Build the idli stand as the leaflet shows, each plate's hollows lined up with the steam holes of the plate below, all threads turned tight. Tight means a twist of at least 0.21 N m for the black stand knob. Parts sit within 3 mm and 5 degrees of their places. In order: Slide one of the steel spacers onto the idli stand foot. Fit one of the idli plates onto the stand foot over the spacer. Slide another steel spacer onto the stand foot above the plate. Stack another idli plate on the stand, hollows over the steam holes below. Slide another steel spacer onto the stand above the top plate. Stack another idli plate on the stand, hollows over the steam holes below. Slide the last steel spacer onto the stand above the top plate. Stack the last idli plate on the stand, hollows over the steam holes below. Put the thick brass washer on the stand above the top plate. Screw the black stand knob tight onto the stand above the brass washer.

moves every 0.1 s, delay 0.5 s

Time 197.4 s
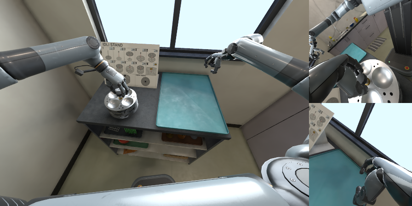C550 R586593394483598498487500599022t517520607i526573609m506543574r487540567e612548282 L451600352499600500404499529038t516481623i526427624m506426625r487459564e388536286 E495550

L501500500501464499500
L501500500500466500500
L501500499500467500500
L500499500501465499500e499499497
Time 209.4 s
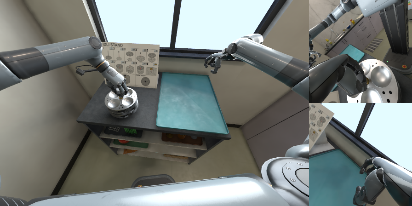C550 R586593394483599498487500599022t517520607i526573609m506543574r487540567e612548282 L451601352499600501409499540023t517474623i525435624m506434624r486458556e392538290 E495550

L501501500t500491498i500504499m500504499
L500500500t501500500i500499500m500500501
L500499500t500501500m500499500
L500499500500499500500t500501500i500498500m500498500
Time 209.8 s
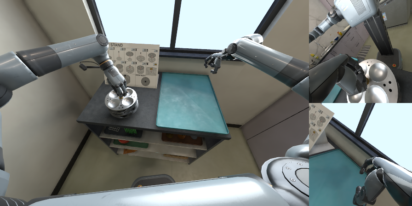C550 R586593394483599498487500599022t517520607i526573609m506543574r487540567e612548282 L451601352500600500425499566023t517474623i525435624m506434624r486457556e396540294 E495550

L501499500500494500500t500502500i500498500m500498499e498495498
L501499500500488500500t500503500i500497500m500497500
L501499500500484500500t500505500i501495500m500494500r500502504
L500500500500481499500t500503500m500495500r500501505
L500500501500469499500t500501500i500497500r500501505
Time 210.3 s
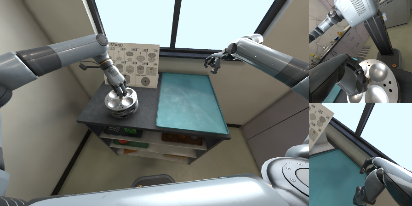C550 R586593394483599498487500599022t517520607i526573609m506543574r487540567e612548282 L451600352500600500425499566026t517476624i525433625m506433625r486457556e396539294 E495550

L500500502500455500500t500499500r500501505e476486469
L500499501501448500500r500501505
L500498500501448499500r500501504
L501499499501454499500e488479472
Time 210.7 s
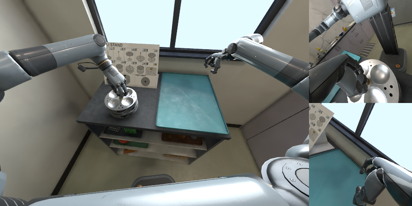C550 R586593394483598498487500599022t517520607i526573609m506543574r487540567e612548282 L451600352499600500418499557032t517479624i526431625m506431625r486457556e393538292 E495550

L501500500501460499500
L501500501501463499500e497482483
L501500500500465499500
L501499499500466499500e499492492
